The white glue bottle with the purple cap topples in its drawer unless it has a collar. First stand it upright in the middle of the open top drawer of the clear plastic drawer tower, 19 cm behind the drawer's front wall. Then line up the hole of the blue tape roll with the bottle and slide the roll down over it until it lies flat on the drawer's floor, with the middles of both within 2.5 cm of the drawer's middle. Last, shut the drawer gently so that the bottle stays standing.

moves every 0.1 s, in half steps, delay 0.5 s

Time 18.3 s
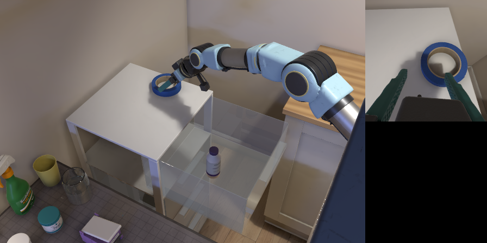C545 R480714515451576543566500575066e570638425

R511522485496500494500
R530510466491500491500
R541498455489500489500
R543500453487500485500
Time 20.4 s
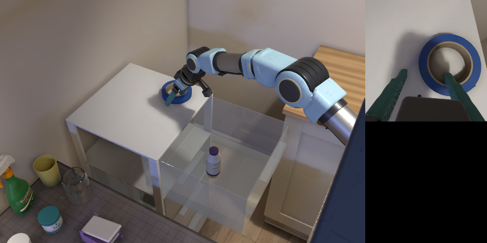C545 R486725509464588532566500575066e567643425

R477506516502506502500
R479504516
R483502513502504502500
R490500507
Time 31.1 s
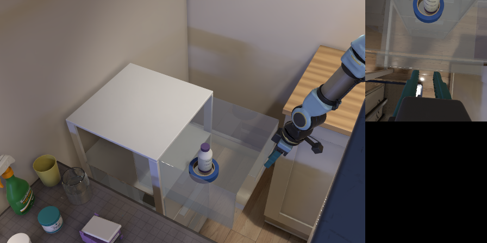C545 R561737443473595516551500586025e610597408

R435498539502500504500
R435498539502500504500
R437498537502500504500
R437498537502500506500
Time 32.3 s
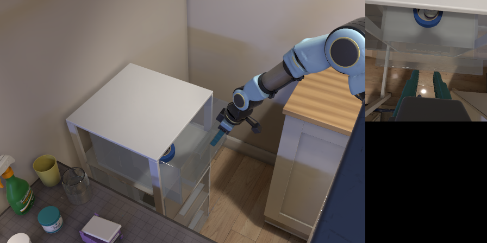C545 R521737467467592519551500586025e586612416

R483498509
R483498511
R483498511
R485500509
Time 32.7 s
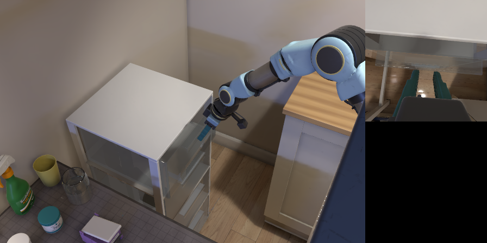C545 R510737474465592520551500586025e581618418

hold
hold
R500492500502500502540
R514482493502500502540
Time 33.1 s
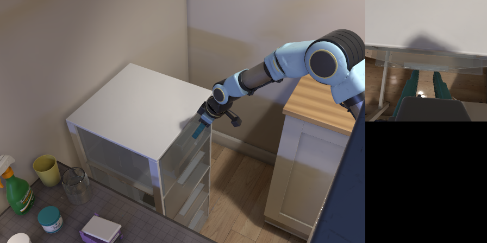C545 R506737476465591521551500586025e578621418

R533470480502500502540
R548466470500500502540
R552462468500500502533
R550466470500500500500
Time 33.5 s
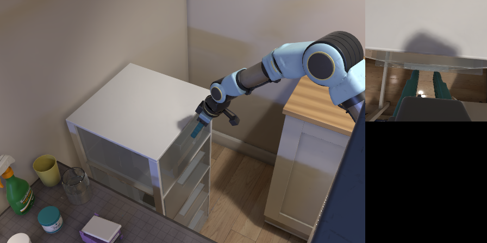C545 R505737477466592520551500586025e578621419

R540472477
R527480484
R514490493
hold
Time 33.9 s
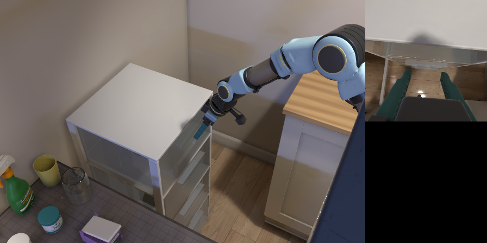C545 R511732474465591521551500586056e583614416

hold
hold
hold
hold
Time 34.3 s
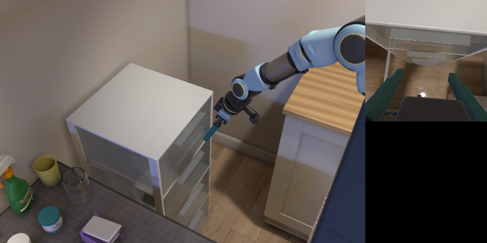C545 R519727469465591521551500586080e590607412

hold
hold
hold
hold
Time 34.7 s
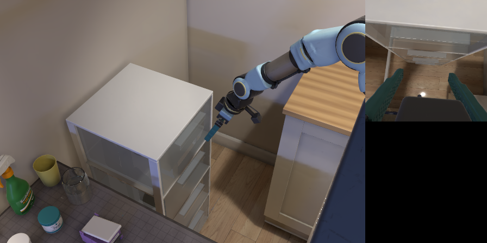C545 R520726468465591521551500586080e590606411

hold
hold
hold
hold
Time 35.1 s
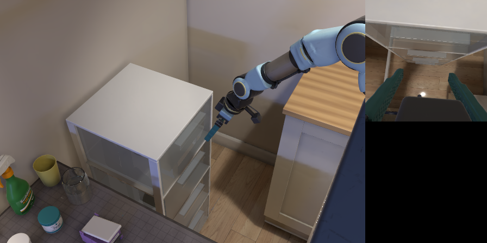C545 R520726468465591521551500586080e590606411

done
